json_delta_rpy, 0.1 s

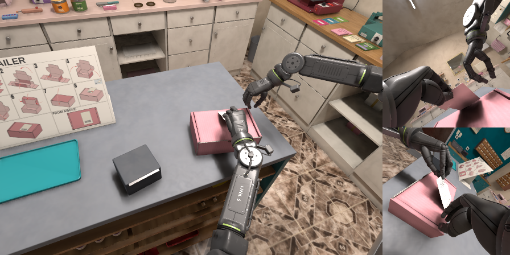R 570 -302 125, 0 0 -100, 56 83 0, 10, tips 13 28 104, 18 51 105, 3 51 105, -10 52 102, -23 53 91. L 560 -183 150, 68 -48 -56, -53 20 -82, 0, tips 13 -35 104, 17 -42 105, 4 -44 104, -10 -39 102, -23 -41 92. Base. Camera 254 295 685, 49 -45 -75, -63 -78 5

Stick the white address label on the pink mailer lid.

{"right": {"position": {"x": 1.2, "y": 3.9, "z": -1.5}}, "left": {"position": {"x": -1.8, "y": 1.4, "z": -5.7}}}
